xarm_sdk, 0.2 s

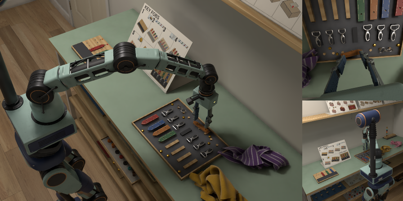R 614 -316 913, 0 0 -100, -20 98 0, 54. Base. Camera -196 -1124 2211, 38 58 -72, 83 -55 0
arm.set_servo_cartesian([613.7, -316.0, 912.5, 180.0, -0.1, -168.3])
arm.set_gripper_position(330)
base.move(0.0, 0.0, 0.0)

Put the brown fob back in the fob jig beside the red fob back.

arm.set_servo_cartesian([613.1, -321.1, 905.5, 180.0, -0.1, -167.3])
